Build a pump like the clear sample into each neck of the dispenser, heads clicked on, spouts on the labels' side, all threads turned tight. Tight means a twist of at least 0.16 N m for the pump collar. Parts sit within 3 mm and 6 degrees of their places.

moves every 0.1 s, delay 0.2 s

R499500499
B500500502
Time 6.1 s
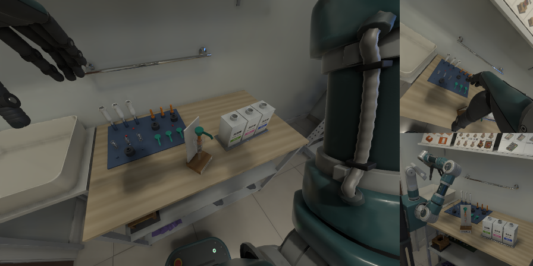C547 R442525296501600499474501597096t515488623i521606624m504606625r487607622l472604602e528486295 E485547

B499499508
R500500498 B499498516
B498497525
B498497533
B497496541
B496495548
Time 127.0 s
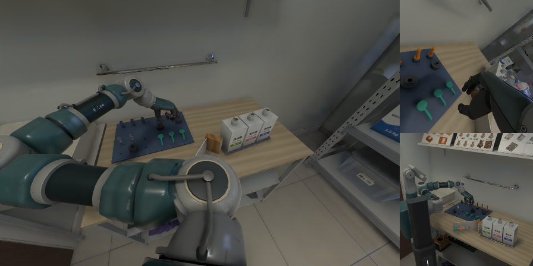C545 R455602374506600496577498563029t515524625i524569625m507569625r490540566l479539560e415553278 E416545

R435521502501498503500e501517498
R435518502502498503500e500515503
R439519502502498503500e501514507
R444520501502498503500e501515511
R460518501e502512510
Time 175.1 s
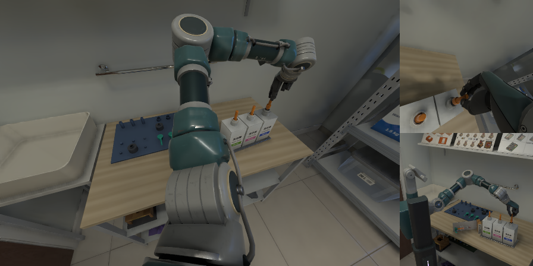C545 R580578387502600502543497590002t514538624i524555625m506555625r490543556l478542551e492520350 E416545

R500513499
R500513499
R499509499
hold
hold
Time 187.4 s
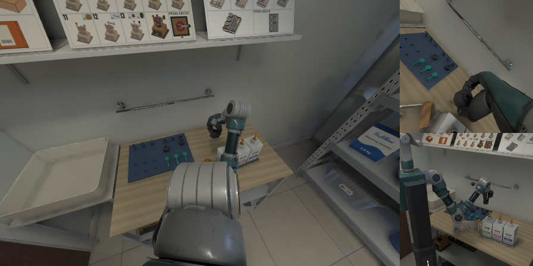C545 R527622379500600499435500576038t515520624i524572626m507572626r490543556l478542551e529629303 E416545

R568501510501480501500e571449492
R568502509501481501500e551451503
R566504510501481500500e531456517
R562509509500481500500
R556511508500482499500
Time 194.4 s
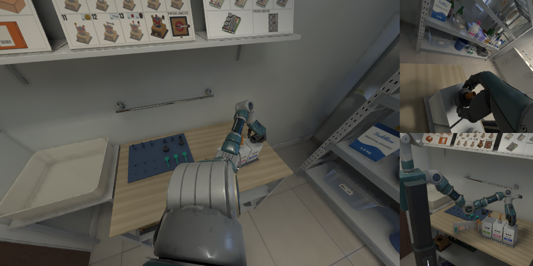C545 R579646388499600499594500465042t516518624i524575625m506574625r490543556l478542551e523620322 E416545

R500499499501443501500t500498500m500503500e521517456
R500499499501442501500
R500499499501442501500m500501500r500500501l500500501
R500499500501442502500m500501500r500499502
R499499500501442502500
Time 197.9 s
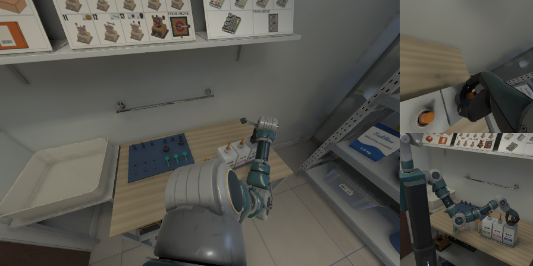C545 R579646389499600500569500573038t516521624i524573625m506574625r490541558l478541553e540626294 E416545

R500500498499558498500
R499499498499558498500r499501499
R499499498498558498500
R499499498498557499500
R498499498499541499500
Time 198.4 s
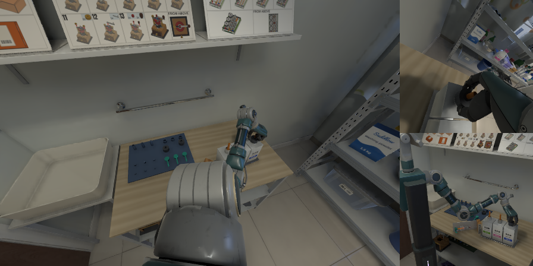C545 R579646389499600500599501487038t517520624i524573625m506574625r490542557l478541552e525623316 E416545

R498498498499519499500t498516497m500491498r500501499l500500499
hold
hold
R498499498500500500500
hold
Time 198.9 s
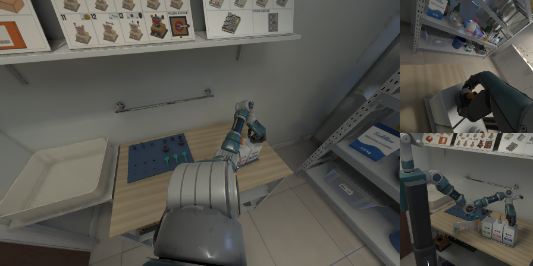C545 R579646388500600499587500451038t516520624i524573625m507574626r490543556l478542551e522617326 E416545

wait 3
R498499498500498500500t499508499i499496500m500495499
R498499498500497500500t500499500i500499500m500499500
R498499498500497500500i500501500m500501500
R498499498500493500500t499498500i500501500m500501500
R499500499501476500500t499498500i500502500m500502500
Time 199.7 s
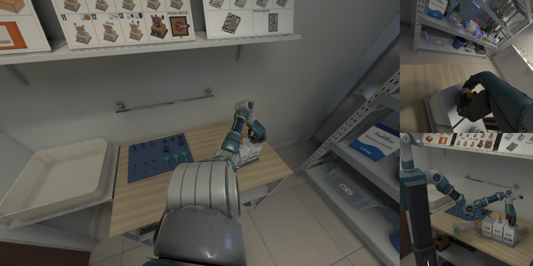C545 R579646388500600499588500452041t517519624i525574626m507575626r490543556l478542551e522617326 E416545

R500500499501457501500t499497500i500502500m500503500
R500500499500446501500i500502500
R500499499500443501500t500498500r500500501l500500501e522517455
R500499500501442501500t499499500i499501500r500498504l501499504
R500499500501441501500m499500499r500499504l501497504
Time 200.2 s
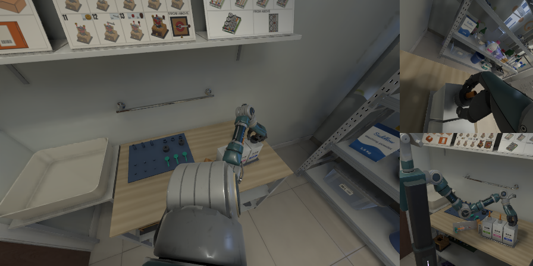C545 R579647389500600498599500512047t516516624i525578626m507578626r490543556l478542551e528626309 E416545

R500499499502441501500r500498506l500499504
R500498499502441501500l500500502
R500498499502441502500r500500503l501500502
R499497500501442502500r500500502l501500502
R499497500501442502500r500500502e535471505
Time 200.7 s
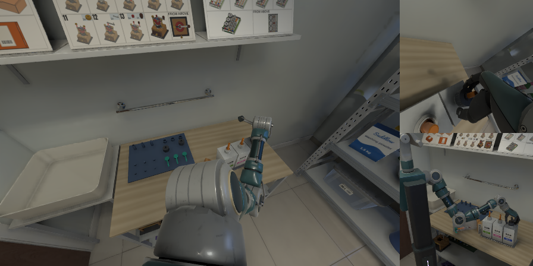C545 R579647389501600498540501592048t515515624i524578626m506578625r490540563l478540556e546624292 E416545

R499497500501442502500r500500502l500500502
R498497500502441502500r500500502
R498497500502441502500e518459541
R498497499501443502500l501500501
R497497499501446502500
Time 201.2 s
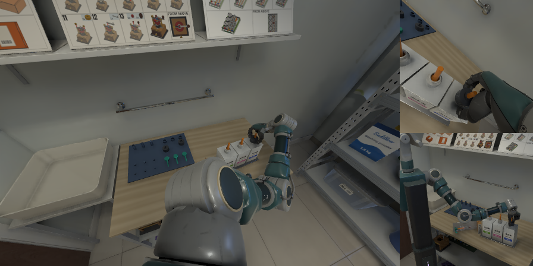C545 R578647389501600499441501580048t515515624i524578626m506578625r490540566l478539559e560606301 E416545

R497497499500465501500
R498497498500486500500
R499498497500497500500
hold
hold
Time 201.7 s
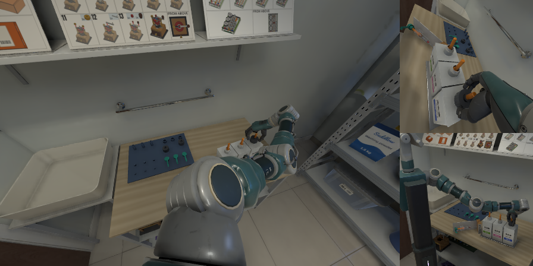C545 R578647388500600499405500531048t515515624i524578626m506578625r490540566l479539559e561594315 E416545

R498500499500501500500t500502500i500497500m500498500
R498500499500502499500t500505500i500494500m500495500
hold
R498499498500505500500t500501500i500494500m500495500
R499499499500523500500t500499500i500499500m500495500
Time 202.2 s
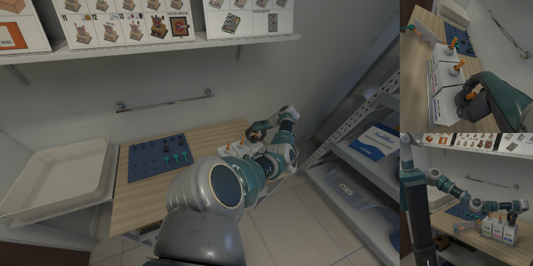C545 R578647388500600499405500532042t515517624i524574626m506575625r490540566l479539559e561594315 E416545

R499500499500543499500t500507499i500497499m500498499r500500499
R500500498500554499500t501516497i499494498m500497498r500500497l500500497e491543455
R500500499500557499500t502521496i499491498m500493498
R500500500501558499500t503518497i498490498m500491498r500500497e479536468
R500500500501559499500i498488498m500490498r500500497l501501498
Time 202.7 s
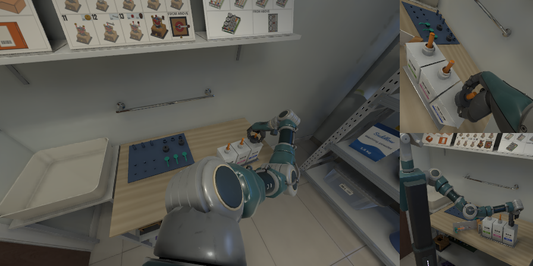C545 R578647389500600499440501580038t514520624i524573625m506574625r490540564l479539558e559610297 E416545

R500500500500559499500t501517496l501501498e471529490
R499500499500558499500r500500497l501501498
R500500499500558499500t501518496l500500498
R500500499499558499500i499490498r500501497l500500498e462515526
R499500499499559498500
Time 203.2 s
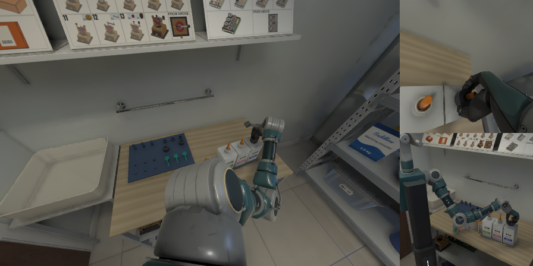C545 R579646389499600500539500592038t515520624i524572626m506573625r490540560l479541554e544625292 E416545

R499500499499559498500r500501498l500501498
R499500499499558499500
R499500499499558499500r500501498
R499499499498558499500
R498499499498554499500
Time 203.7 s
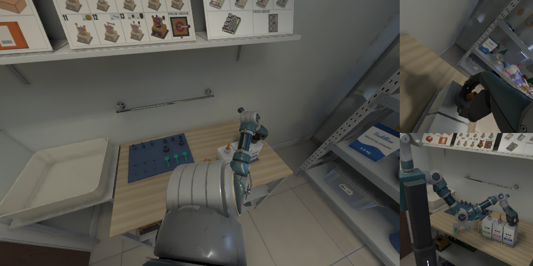C545 R579647389499600501599501512038t515520624i525572626m506573625r490541557l478541552e527625313 E416545

R498499499499535499500
R498499499499514499500
hold
hold
Rt502514498i498492499m500493498r500501500
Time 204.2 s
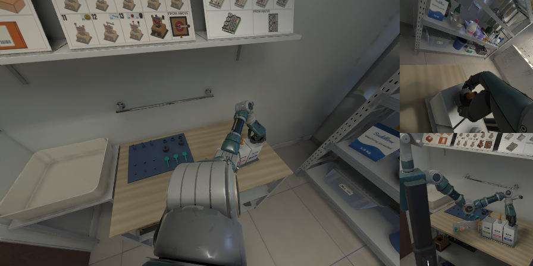C545 R579647389501600500587499451038t515520624i525572626m506573625r490542556l478541551e522617326 E416545

R498499499500498501500t501505499i499497499m500498499
Rt500499500i500501500m500501500r500499500
R499499499500495500500t499498500m500501500r500499500e505501497
R499499499500477500500t499498500i500501500m500501500
R500500499500458501500t499498500i500502500m500502500
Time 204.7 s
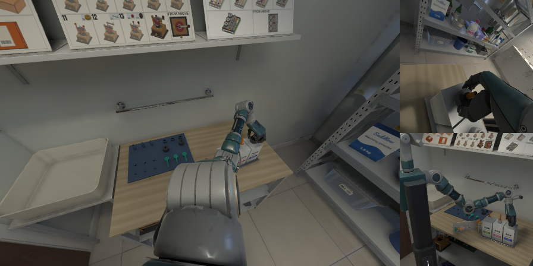C545 R579647389500600500589500453041t515519624i525574626m506575626r490542556l478541551e523618325 E416545

R499500498500447501500t500496500i500504500m500504500
R499499498501443501500t500497500e522518454
R499499499501442501500i500503500m500502500r500499502l500499502
R500499499501442501500i499501500r500499506l500499503
R500500499501442501500t500501500m500499500
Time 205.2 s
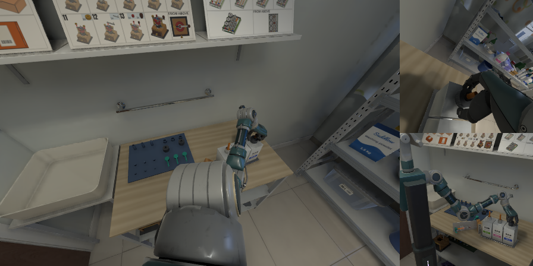C545 R579647389500600499595501532049t515515624i525578626m506579626r490542557l478541551e532627304 E416545

R500499499501442501500l501499505
R500499499501442502500r500500502
R500498499501442502500r500500502l500499504
R500498499502442502500
R499498499501442502500r499500502e528468518
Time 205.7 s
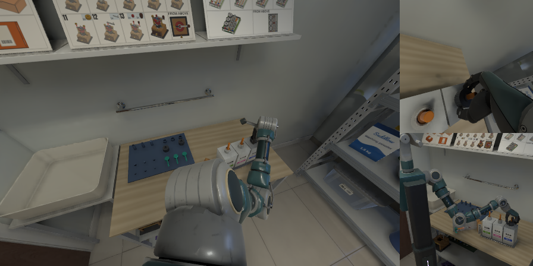C545 R579647389501600498509502600048t515516624i524579626m506578626r491541563l479539558e551620291 E416545

R498498499501442502500
R497498499501442502500r500500502
R498498499501444502500
R498497499500447502500
R497497498500464501500
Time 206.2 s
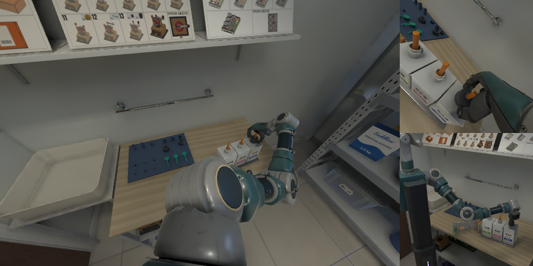C545 R578647389500600500419501559048t515516624i524579626m506578626r490540566l478539559e562601305 E416545

R497497498500484500500
R499499497500497500500
R499498498
hold
Rt500502500i500498500m500498500
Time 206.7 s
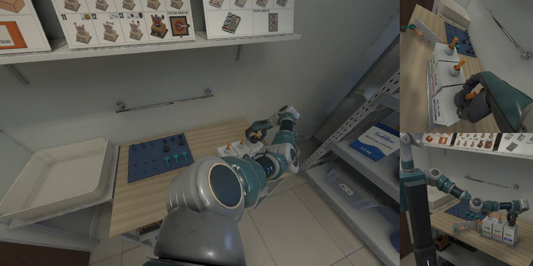C545 R578646389500600500405500530048t515516624i524579626m506578626r490540566l478539559e562593315 E416545

Rt500505500i500494500m500494500
R498499498500501500500
R498499498500502500500t500499500i500494500m500494500
R498499498500503500500t500499500i500494500m500499500
R499500499500518499500t501503500i500498500m500498499
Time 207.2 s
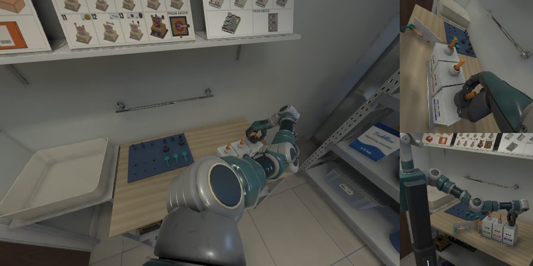C545 R578646389499600500405500531041t514518624i524574626m506574626r490540566l478539559e562593315 E416545

R500500499500537499500t501512499i500496499m500495498r500500498l501500499e498532466
R500500498500551499500t502519497i499494498m500492497r500500497l501500497
R500500498500556499500t502520496i498491498m500491497
R499500499500558499500t503518496i498490498m500490497r500500497l501500497e483536464
R499500499500559499500r500500497
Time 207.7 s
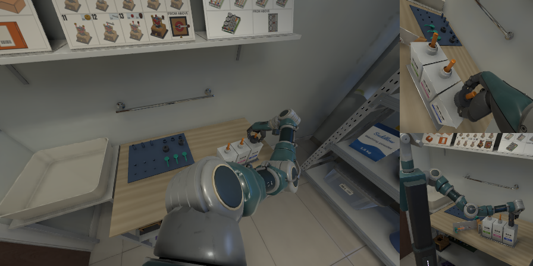C545 R578647389500600499444501583038t514520624i524573626m506573625r490540564l479539557e560608298 E416545

R500500500501559499500r500500497l501501498e473530485
R499501500500558498500r500500497l500500498
R499501500500558498500e465524512
R499500500499558498500r500501497l500500498
R499500499499559499500
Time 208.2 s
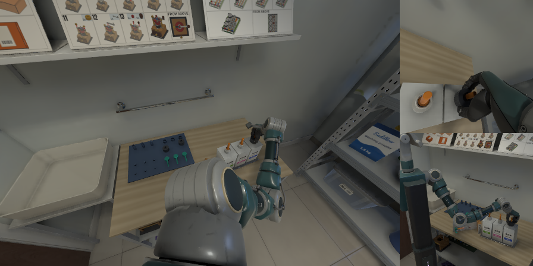C545 R579647389500600500543500590037t515519624i524572626m506572625r491540559l479539554e546623291 E416545

R499500500499559499500
R499500500499558498500r499501498l500501499
R498500500499558498500
R498500500499558499500
R498500500499558499500r500502499l500501499
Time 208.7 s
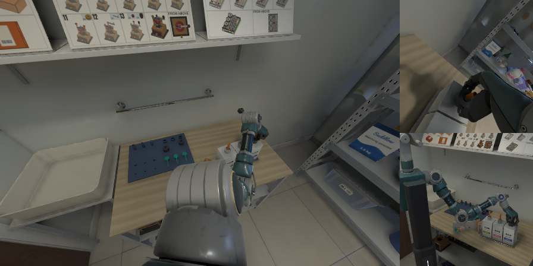C545 R580647389500600501600500509037t514519624i524571626m506572625r490542556l479540551e530625311 E416545

R497499500498542499500
R497499500498519499500
hold
hold
Rt504516497i499491498m500491498
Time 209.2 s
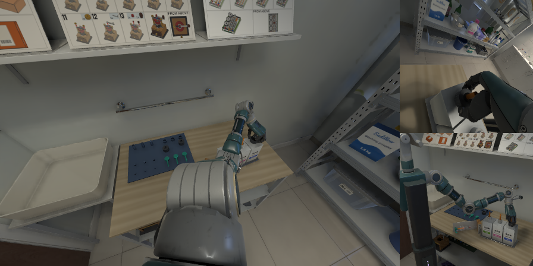C545 R579647389500600500588500452037t513520624i524572626m506572625r490543556l478541550e524617325 E416545

R498499500500499500500t501507499i499496499m500496499
R499499500500498500500t499500500i499500500m500500499
R499499500500494500500t500499500i500501500m500501500
R499500500500477501500t500498500i500501500m500501500
R499500499500458501500t500498500i500502500m500502500e513520465
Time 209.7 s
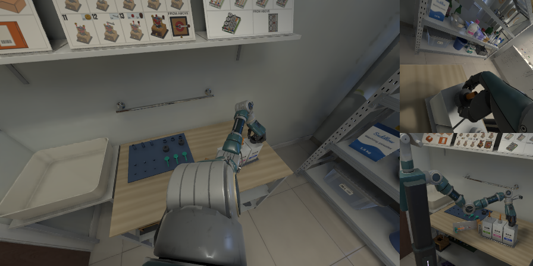C545 R579647389500600500591500458041t513518624i524574626m506575626r490543556l478541550e524617324 E416545

R499500498500446501500t500496500i500503500m500503500
R499499498500443501500t501497500i500504500m500503500r500498504l501498502
R499499498501442501500t501499500l500498505
R500499499501442501500t501500500r500498507l500499504e532501458
R500500499501442501500r500499504l500499506
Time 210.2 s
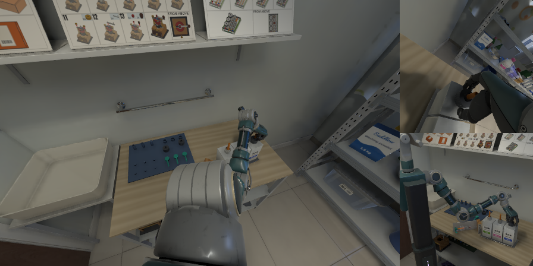C545 R579647389500600499591501542048t514515624i524578626m506578626r490542559l479540553e533627303 E416545

R500499499501442501500t501500500r500500504
R499499498501442502500r500500502
R500498498501442502500r500500502e536475493
R500499498501442502500r500500502l501500501
R499499499501442502500
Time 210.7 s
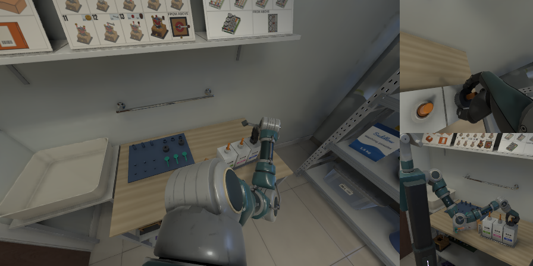C545 R578647389501600498509502600048t515515624i524578626m506578626r490541564l478539559e552619290 E416545

R499498499501442502500r500499501e520465533
R498497500501442502500
R497498500500444502500
R497498498500447501500
R497498497500464501500
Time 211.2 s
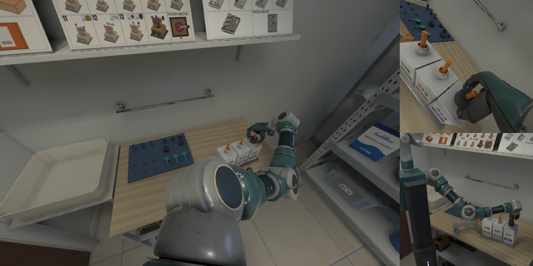C545 R578648389500600499414500551048t515515624i524578626m506578626r490540566l479539560e562601306 E416545

R498497498500485500500
R499498497500497500500
hold
hold
Rt500502500i500497499m500498499
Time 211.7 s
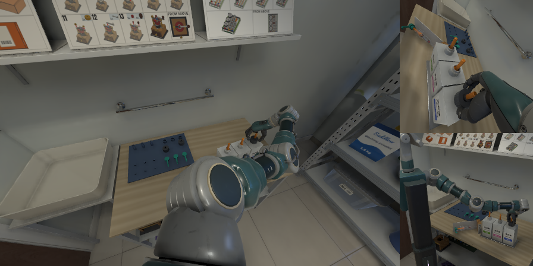C545 R578647389500600500405500530048t515515624i524578626m506578626r490540566l479539560e562593315 E416545

R498500499500502499500t500505500i500494499m500494499
Ri500495500m500495500
R498499498500505500500t500504500i500496500m500496500
R499499499500522500500t501500500i500501500m501500500
R499500499500541499500t501507499i500498499m500497499r500500499l500501499
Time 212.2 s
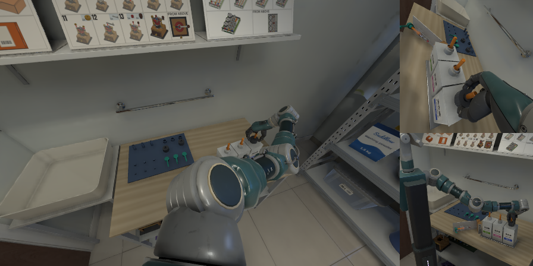C545 R578647389500600499407500537041t514518624i524573625m506574625r490540566l479539560e562594314 E416545

R499500498500552499500t502515497i499494499m500494498r500500497l500500498e494541454
R499500499501556499500t502519497i499491499m499491498l501500497
R500500499501558499500t503517497r500500497l501500497
R499500499501559499500t502518496i499489498m500490497r500500497e479531475
R499500500500559499500t502517496m500490497r500500497l500500498
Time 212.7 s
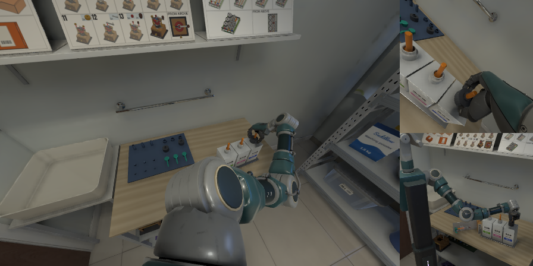C545 R579647389500600499466501594038t515520624i524574625m506573625r490540563l479539557e559612292 E416545

R499500500500558499500r500500497l500500498e469526502
R499500500500558499500
R499500500500558499500t502518496m500491498r500501497l500501498
R499500500500558499500
R499500500499559499500
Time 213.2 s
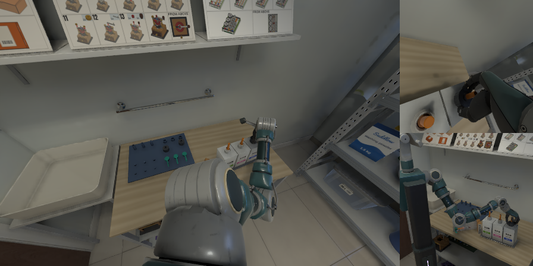C545 R579647389499600500564500577038t515519624i524572625m506572625r491540559l479539553e544625293 E416545

R499500500499559499500t502519496i499492498r499501499l500501499
R498500500499558499500
R498500500498558499500
R498499500498556499500t504520496r500501499l500501499
R498499500498537499500
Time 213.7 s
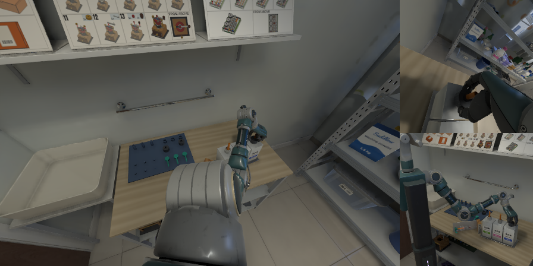C545 R580647389500600501596500473038t513519624i524572625m506572625r490541557l478541552e528622316 E416545

R498499500499515499500
hold
Rt506519496r500501499
Rt505515497i499493499m500493498
Rt501506499i500497499m500497499r500501500
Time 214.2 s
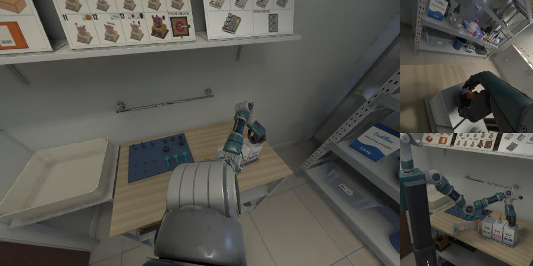C545 R580647389501600500588499452038t513520624i524572625m506573625r490542556l478542551e526617324 E416545

R499499500499499501500t499500500i500501500m500501500r500499501
R499499500500498501500t499499500i500501500m500501500
R499499500500495501500t500498500i500502500m500502500
R499500499500479500500t500498500i500502500m500502500
R499500499500460500500t500497500i500503500m500503500e513520466
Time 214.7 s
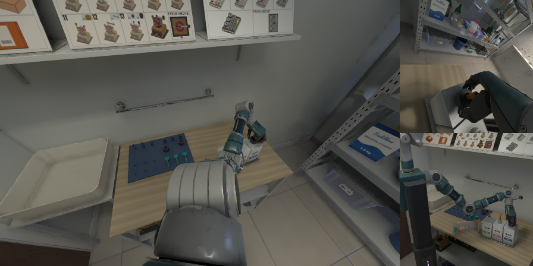C545 R580647389500600500589500455042t513517624i524574625m506575626r490542557l478542551e526617324 E416545

R499500497500447501500t500498500i500502500
R499499498500443501500t501499500m500502500r500498503l500498504
R499499499500442501500t502500500i500501500r500499506l500499503
R499500499500442501500l501498506e531500458
R500500499501441501500r500499503
